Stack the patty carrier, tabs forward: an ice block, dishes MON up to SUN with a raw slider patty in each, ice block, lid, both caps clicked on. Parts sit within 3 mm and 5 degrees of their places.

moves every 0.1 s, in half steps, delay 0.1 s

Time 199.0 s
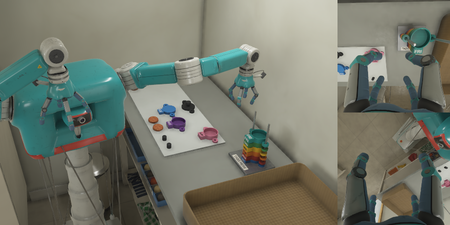C532 R420648487500600500589500545126t500427623i572500623m500572623r428500623e360629467 L579692590500600500590500456064t500540623i538500623m500462623r461500623e520639549

L425516582500500500500t500500501i502500500m500498500r499500500e493484501
L425522582t500503501m500494501r495500501e500484509
L425526582e506488515
L427528581t500501500e512492520
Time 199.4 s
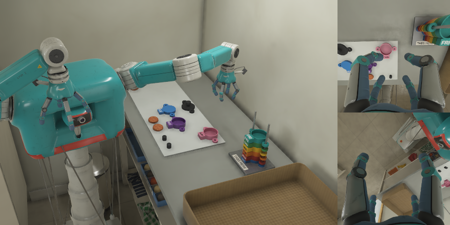C532 R420648487500600500589500545126t500427623i572500623m500572623r428500623e360629467 L565697605500600500590500456064t500539623i539500623m500461623r461500623e519636549

L428528579500498500500e517492528
L427528581e522492538
L427528581e526494544
L427530581e528492552
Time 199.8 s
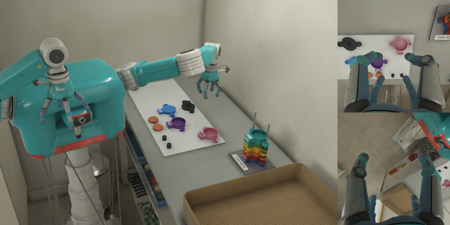C532 R420648487500600500589500545126t500427623i572500623m500572623r428500623e360629467 L547704625500600500590500456066t500540623i540500623m500460623r460500623e524634558

L428530579
L428528579
L427528581
L427528581502498501500
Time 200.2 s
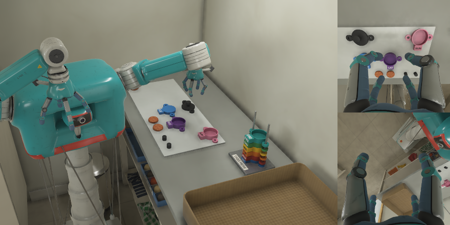C532 R420648487500600501589500545126t500427623i572500623m500572623r428500623e360629467 L532711642500600500590500456066t500540623i540500623m500460623r460500623e531633574

L426528580
L426528580
L428528579
L428530579
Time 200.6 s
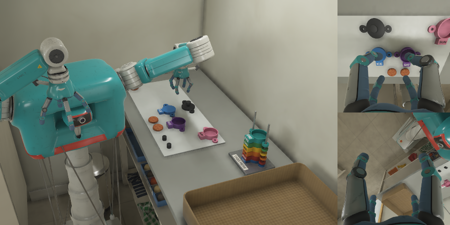C532 R420648487500600501589500545126t500427623i572500623m500572623r428500623e360629467 L516718659500600500590500457066t500540623i540500623m500460623r460500623e535635595

L427530581
L427528581
L428528579
L428528579501498498500
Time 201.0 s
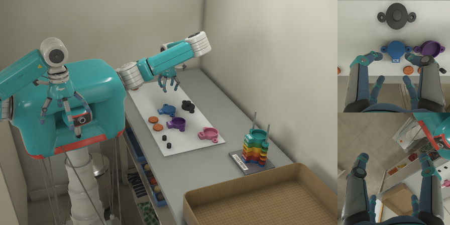C532 R420648487500600501589500545126t500427623i572500623m500572623r428500623e360629467 L502724674500600500590500457066t500540623i540500623m500460623r460500623e535639614

L428528579
L426528580
L426528580
L427530578
